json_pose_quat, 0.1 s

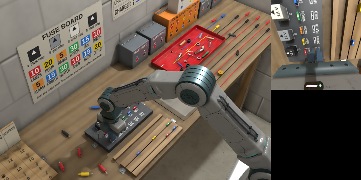R 629 71 37, 1 0 -100, -99 14 -1, 4. Base. Camera 124 705 1150, 37 -59 -72, -84 -54 1
{"arm": {"position": [0.629, 0.071, 0.037], "rotation": [0.003, -0.654, 0.756, -0.001], "gripper": 0.004}, "base": [0.000, 0.000, 0.000]}

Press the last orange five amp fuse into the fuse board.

{"arm": {"rotation": [0.004, -0.654, 0.756, -0.001], "gripper": 0.000}}
